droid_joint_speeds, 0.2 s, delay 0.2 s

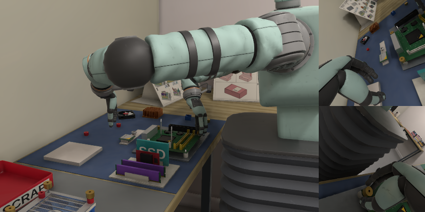R joints 36 58 -52 126 111 -81 -34, 277 -136 38, -1 -1 -100, -47 88 0, 23, tips 13 21 104, 20 56 105, 5 57 105. L joints 76 58 -74 101 107 -52 -2, 497 99 130, 0 0 -100, -35 94 0, 28, tips 13 -19 105, 20 -60 106, 6 -59 105. Torso joints 256. Base. Camera 82 979 449, 28 -92 -27, -96 -29 0

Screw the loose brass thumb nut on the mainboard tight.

[0.57, -0.33, -0.47, -0.32, 0.68, -0.94, -0.76, 0.72, 0.000, 0.000, 0.000, 0.000, 0.000, 0.000, 0.000, 0.000, 0.000, 0.00, 0.01, 0.00, 0.02, -0.01, 0.00, 0.02, 0.65, 0.000, 0.000, 0.000, 0.000, 0.000, 0.000, 0.000, 0.000, 0.000, 0.000, 0.000, 0.000, 0.00]
